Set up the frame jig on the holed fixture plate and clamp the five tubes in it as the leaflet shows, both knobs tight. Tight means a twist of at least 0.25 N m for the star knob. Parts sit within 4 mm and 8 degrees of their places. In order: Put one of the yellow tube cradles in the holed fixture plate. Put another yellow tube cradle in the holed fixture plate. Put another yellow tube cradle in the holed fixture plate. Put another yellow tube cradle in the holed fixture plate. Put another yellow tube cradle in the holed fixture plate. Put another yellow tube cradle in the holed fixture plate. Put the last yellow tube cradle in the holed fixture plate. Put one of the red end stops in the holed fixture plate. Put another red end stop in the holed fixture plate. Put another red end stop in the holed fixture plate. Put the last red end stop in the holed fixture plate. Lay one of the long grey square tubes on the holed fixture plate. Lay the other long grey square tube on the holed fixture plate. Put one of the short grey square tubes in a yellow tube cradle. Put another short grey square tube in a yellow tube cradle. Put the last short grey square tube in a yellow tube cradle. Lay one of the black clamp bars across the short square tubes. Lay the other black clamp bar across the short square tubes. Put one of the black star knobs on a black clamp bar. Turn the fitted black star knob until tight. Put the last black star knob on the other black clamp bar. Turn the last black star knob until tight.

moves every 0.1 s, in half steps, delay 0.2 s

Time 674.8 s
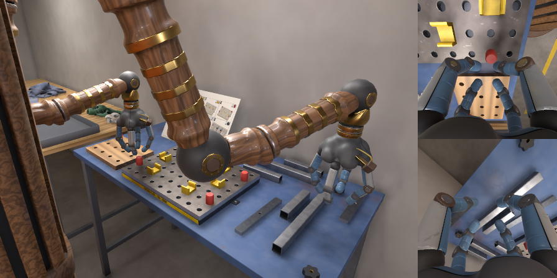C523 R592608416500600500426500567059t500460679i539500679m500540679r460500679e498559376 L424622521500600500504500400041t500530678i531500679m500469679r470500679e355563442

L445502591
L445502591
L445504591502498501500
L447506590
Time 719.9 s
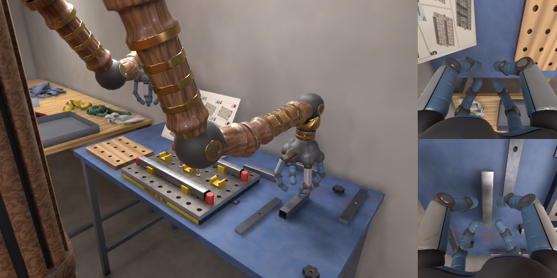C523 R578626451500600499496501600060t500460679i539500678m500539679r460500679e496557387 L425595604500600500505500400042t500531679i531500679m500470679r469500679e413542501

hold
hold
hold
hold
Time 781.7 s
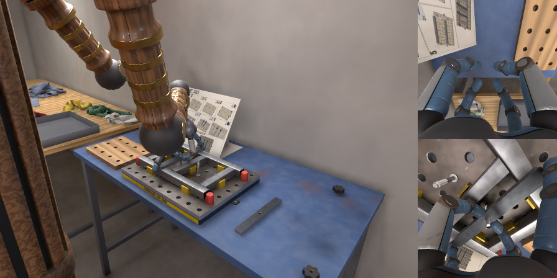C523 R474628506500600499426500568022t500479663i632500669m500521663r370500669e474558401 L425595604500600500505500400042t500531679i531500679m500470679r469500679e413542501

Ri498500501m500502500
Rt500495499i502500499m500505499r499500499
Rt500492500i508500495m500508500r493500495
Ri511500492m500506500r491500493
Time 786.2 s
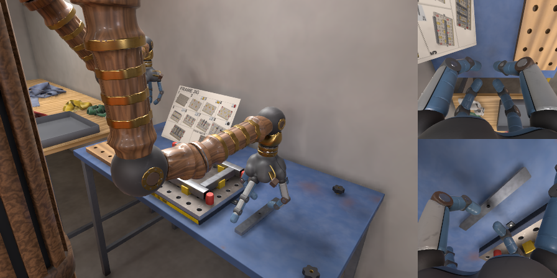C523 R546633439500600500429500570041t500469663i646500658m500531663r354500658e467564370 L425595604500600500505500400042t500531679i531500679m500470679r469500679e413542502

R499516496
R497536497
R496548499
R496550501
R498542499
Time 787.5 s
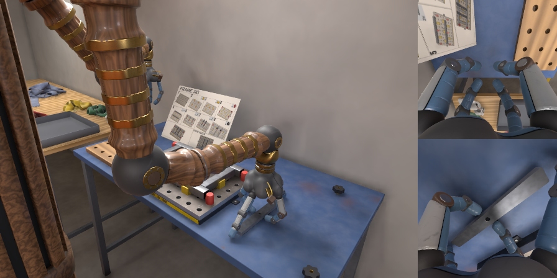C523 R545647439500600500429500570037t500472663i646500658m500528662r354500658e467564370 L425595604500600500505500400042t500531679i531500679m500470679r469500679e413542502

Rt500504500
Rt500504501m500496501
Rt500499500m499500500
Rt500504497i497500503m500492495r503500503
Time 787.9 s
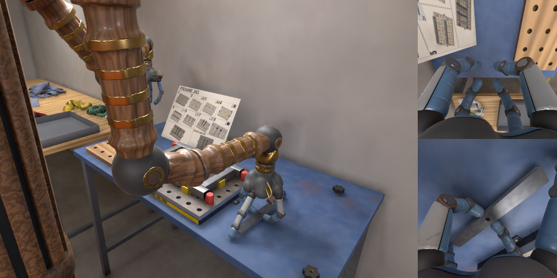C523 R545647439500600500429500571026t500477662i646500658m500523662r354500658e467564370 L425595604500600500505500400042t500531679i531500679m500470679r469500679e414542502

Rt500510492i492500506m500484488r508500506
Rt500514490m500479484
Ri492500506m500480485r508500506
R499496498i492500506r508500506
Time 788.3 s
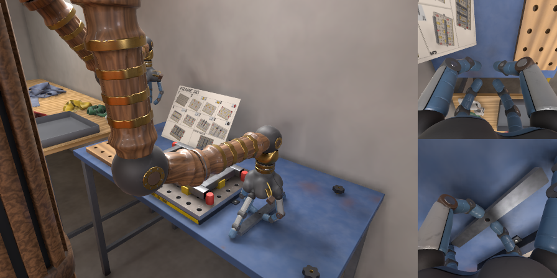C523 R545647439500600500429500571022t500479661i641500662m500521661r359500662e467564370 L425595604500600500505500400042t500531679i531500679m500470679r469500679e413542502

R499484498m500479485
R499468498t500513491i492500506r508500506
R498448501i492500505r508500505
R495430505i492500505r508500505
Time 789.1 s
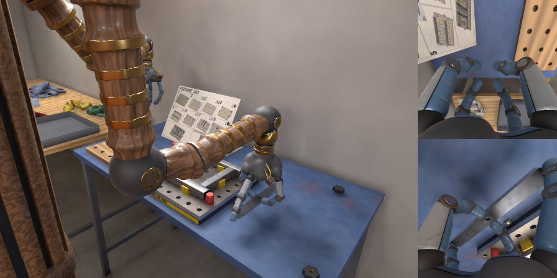C523 R543630441500600500429500570022t500479662i630500669m500521662r369500669e466564370 L425595604500600500505500400042t500531679i531500679m500470679r469500679e413542502

R432450563
R427466568501498502500
R425480571
R423490571501498502500
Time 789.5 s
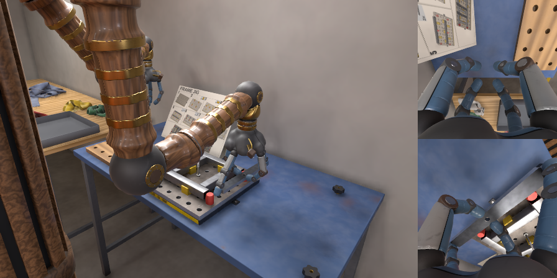C523 R529617453501600500428500570022t500479662i630500669m500521662r369500669e466564371 L425595604500600500505500400042t500531679i531500679m500470679r469500679e413542502

R421494570
R421496570500498500500
R423496569
R427498568502498501500
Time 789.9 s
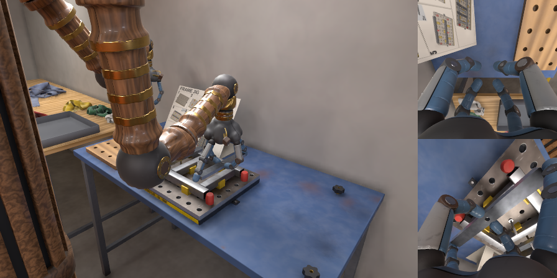C523 R512615470500600500427500569022t500479662i630500669m500521662r369500669e468564376 L425595604500600500505500400042t500531679i531500679m500470679r469500679e413542502

R436500558
R448500546502498501500
R463504532
R476504519
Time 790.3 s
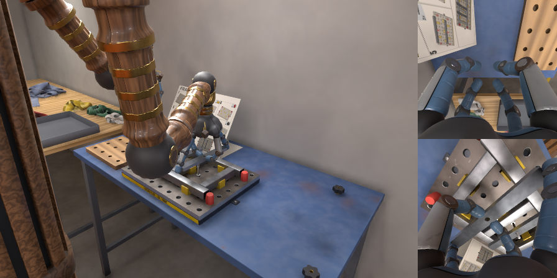C523 R497617484500600499427501568022t500479662i630500669m500521662r369500669e470563383 L425595604500600500505500400042t500531679i531500679m500470679r469500679e413542502

R489502507
hold
hold
hold
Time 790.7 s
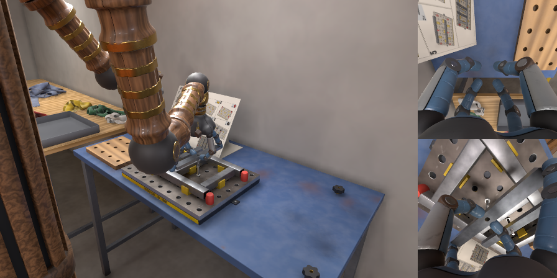C523 R492618489500600500426500568022t500479662i630500669m500521662r369500669e471562387 L425595604500600500505500400042t500531679i531500679m500470679r469500679e413542501

hold
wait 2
R501494496
hold
hold
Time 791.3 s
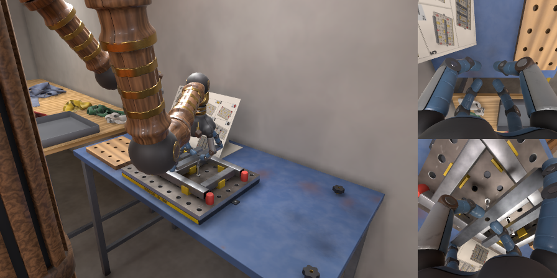C523 R492618489500600500426500568022t500479662i630500669m500521662r369500669e471562387 L425595604500600500505500400042t500531679i531500679m500470679r469500679e413542502

hold
R499500496
R498506499498498501500
R498508499
R499506498
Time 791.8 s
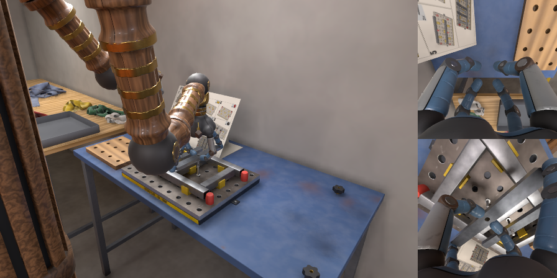C523 R492619488500600500426500568022t500479662i630500669m500521662r369500669e471562386 L425595604500600500505500400042t500531679i531500679m500470679r469500679e413542501

R501508496
R501510496
hold
hold
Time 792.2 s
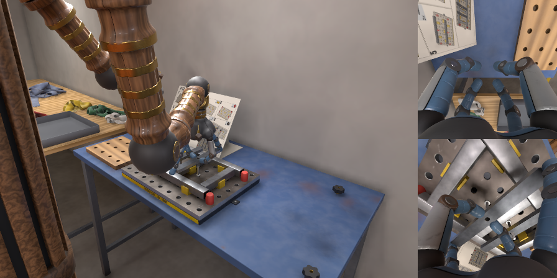C523 R492622488500600499426500567022t500479662i630500669m500521662r369500669e471562387 L425595604500600500505500400042t500531679i531500679m500470679r469500679e413542501

R499494498
hold
R499496498
R499502498
R499510496
R499514496i492500505m501479484r508500505
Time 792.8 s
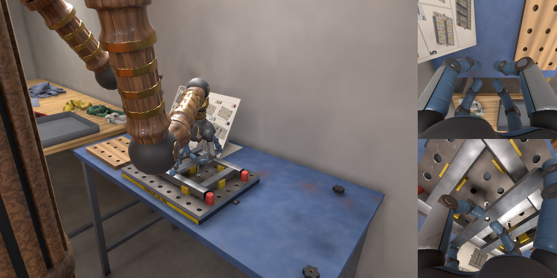C523 R492623488500600499426500567022t500479662i630500669m500521662r369500669e471562387 L425595604500600500505500400042t500531679i531500679m500470679r469500679e413542501

R501516498
R501512498
R499510498t500511492i494500504m501484488r506500504
Rt500504497i498500501m500494496r502500501
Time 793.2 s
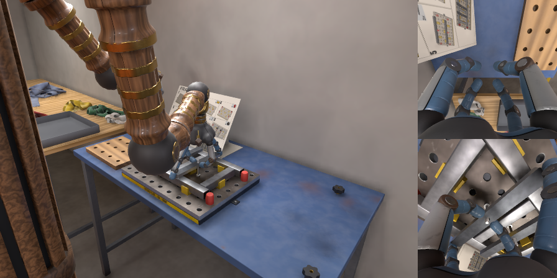C523 R492627488500600499426500567022t500479662i630500669m500521662r369500669e471562386 L425595604500600500505500400042t500531679i531500679m500470679r469500679e413542501

Rt500499500i499500500m500501500r501500500
R499500496t500499500m500501500r501500500
Rt500498500m500502500
Rt500498500i499500501m500502500r501500501
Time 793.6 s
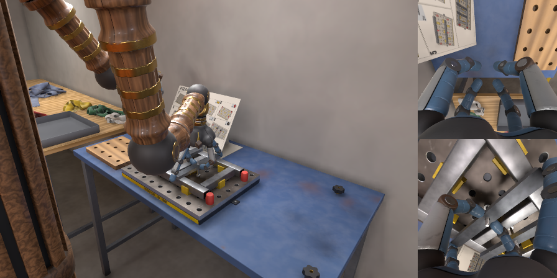C523 R492628489500600499426500567024t500478663i631500669m500521663r369500669e471562386 L425595604500600500505500400042t500531679i531500679m500470679r469500679e413542501

Rt500494500i502500499m500506500r500500501
Rt500492500i509500494m500508500r495500497
Rt500495500i512500491m500506500r492500495
Ri511500492r487500490
Rr490500492
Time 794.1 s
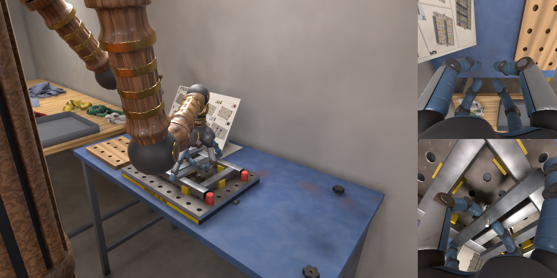C523 R492628489500600499426500567036t500471663i634500667m500527663r366500667e471562386 L425595604500600500505500400042t500531679i531500679m500470679r469500679e413542502

Ri503500497
R501496498
R501490498i501500499
R499482496
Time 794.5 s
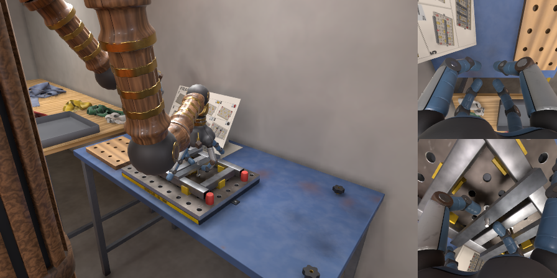C523 R492628488500600499426500567041t500469663i645500659m500530663r354500658e471562386 L425595604500600500505500400042t500531679i531500679m500470679r469500679e413542502

R499474496
R499468498
R501462498
R507458496
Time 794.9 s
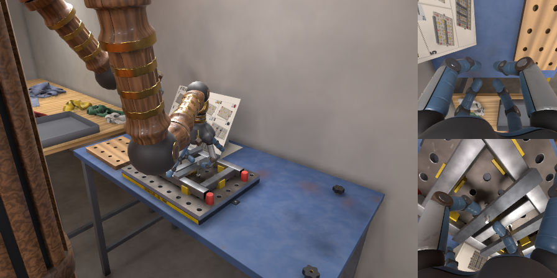C523 R492625488500600500426500567041t500469663i646500658m500530663r354500657e471562386 L425595604500600500505500400042t500531679i531500679m500470679r469500679e413542502

R535460493
R560468491502500499500
R562482490
R547494492
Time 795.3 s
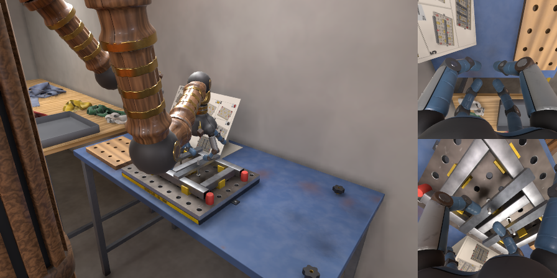C523 R495616488500600500426500567041t500470663i646500658m500530663r354500657e472562387 L424595604500600500505500400042t500531679i531500679m500470679r469500679e413542502

R525498493
hold
hold
hold
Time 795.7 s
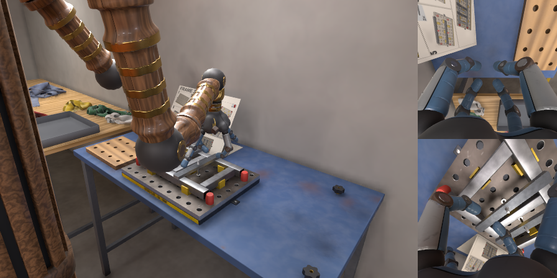C523 R506614487500600501426499567041t500470663i646500658m500530663r354500657e474561388 L425595604500600500505500400042t500531679i531500679m500470679r469500679e413542502

Rt500499500m500501500
Rt500490507i495500504m500510507r505500504
Rt500467518i484500512m500534518r516500512
Rt500443518i472500517m500554518r527500517
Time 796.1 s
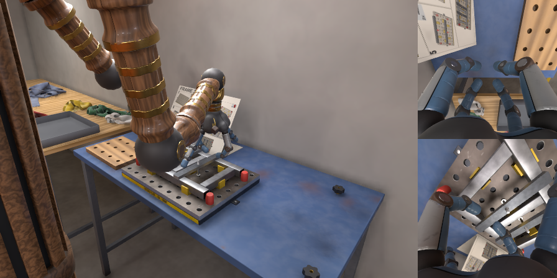C523 R506614487500600500426500567041t500469663i646500658m500530663r354500657e474561388 L424595604500600500505500400042t500531679i531500679m500470679r469500679e413542502

Rt500437508i470500516m500565508r530500516
Rt500460499i479500510m500546499
Rt500477496m500526496
hold
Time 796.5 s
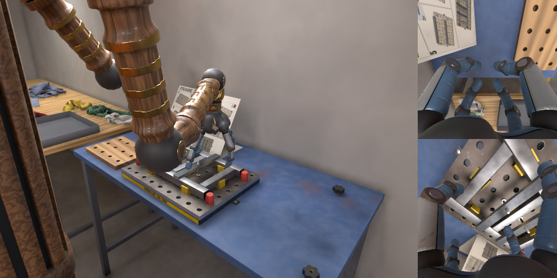C523 R506614487500600500426500567151t500413683i620500674m500583683r379500674e474561388 L425595604500600500505500400042t500531679i531500679m500470679r469500679e413542502

Rm500504499
R503498497t500506499i496500500m500498499r504500500
R517496495t500513500i491500501m500492500r509500501
R535492493500498500500t500512500i488500500m500489500r513500500
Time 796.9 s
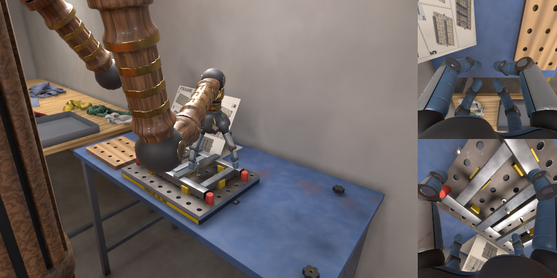C523 R506614487500600500426500567195t500390679i610500679m500609679r390500678e474561388 L425595604500600500505500400042t500531679i531500679m500470679r469500679e413542502

R549490491t500509500i489500500m500489500r512500500
R558488491500496500500t500505500i490500500m500489500r511500500
R558488491t500504500i489500500m500489500r511500500
R558490491500496500500t500504500i489500500m500489500r512500500
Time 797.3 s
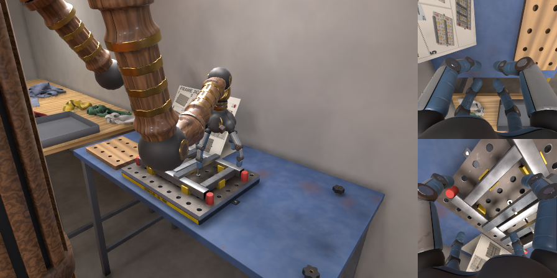C523 R513613486500600500425500566173t500404679i597500679m500597679r403500679e476561389 L425595604500600500505500400042t500531679i531500679m500470679r469500679e413542502

R560488491t500506500i489500500m500489500r511500500
R560486491499498498500t500507500i489500500m500489500r511500500
R557488489499496498500t500508500i489500500m500489500r512500500
R557488489t500508500i489500500m500489500r512500500
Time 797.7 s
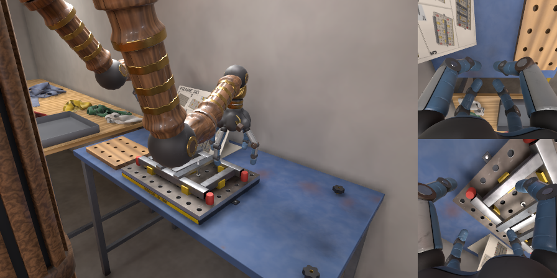C523 R526610485500600500423500564154t500410679i584500679m500584679r417500679e481560392 L425595604500600500505500400042t500531679i531500679m500470679r469500679e413542502

R559488489502498499500t500509500i489500500m500488500r512500500
R560488491500496500500t500509500i488500500m500488500r512500500
R560488491500496500500t500509500i488500500m500488500r512500500
R558488491500496500500t500509500i488500500m500488500r512500500
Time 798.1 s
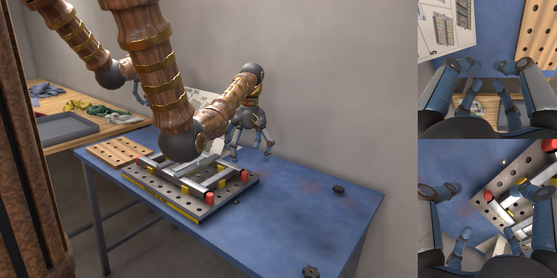C523 R539608483500600500422500562130t500421679i571500679m500570679r431500679e486558394 L425595604500600500505500400042t500531679i531500679m500470679r469500679e413542502

R558488491t500511500i488500500m500488500r512500500
R557488489499498498500t500512500i487500500m500487500r512500500
R557488489501496498500t500512500i487500500m500487500r513500500
R557488489502496499500t500513500i487500500m500487500r513500500
